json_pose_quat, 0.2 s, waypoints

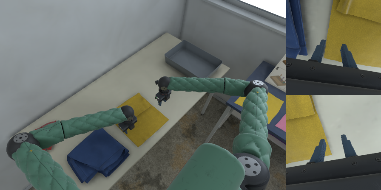R 717 -295 84, 0 0 -100, 30 -95 0, 39. L 623 1 83, 0 0 -100, 30 -95 0, 39. Base. Camera 82 152 1219, 53 -25 -81, -43 -90 -1
{"right": {"position": [0.717, -0.295, 0.084], "rotation": [0.000, 0.989, 0.151, 0.002], "gripper": 0.039}, "left": {"position": [0.623, 0.001, 0.083], "rotation": [0.002, 0.989, 0.151, 0.002], "gripper": 0.039}, "base": [0.000, 0.000, 0.000]}

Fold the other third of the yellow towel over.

{"right": {"position": [0.685, -0.295, 0.088], "rotation": [-0.002, 0.988, 0.152, 0.002]}, "left": {"position": [0.596, -0.016, 0.088], "rotation": [0.003, 0.988, 0.153, 0.001]}}
